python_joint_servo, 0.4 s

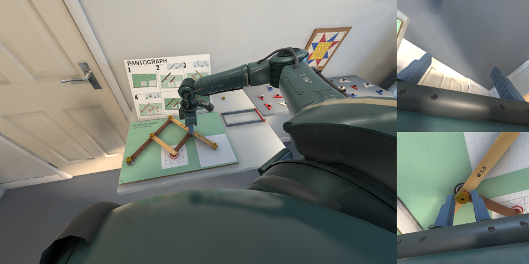R joints 87 50 -108 94 -93 70 163, 475 -264 54, 0 0 -100, -89 45 0, 31. L joints 125 69 -105 100 -75 106 -149, 415 379 329, 0 0 -100, 0 100 0, 110. Torso joints 446. Base. Head -35 49. Camera 94 -44 531, 54 -37 -75, -57 -82 0
right.servo_j([1.518, 0.866, -1.877, 1.648, -1.630, 1.230, 2.838])
right.gripper.move(0.031)
left.servo_j([2.180, 1.204, -1.825, 1.741, -1.306, 1.844, -2.594])
left.gripper.move(0.110)
torso.move(0.446)
base.move(0.000, 0.000, 0.000)
head.move(-0.604, 0.851)

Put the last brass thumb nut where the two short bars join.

right.servo_j([1.546, 0.879, -1.864, 1.671, -1.616, 1.263, 2.845])
right.gripper.move(0.032)
left.servo_j([2.181, 1.204, -1.824, 1.742, -1.306, 1.845, -2.594])
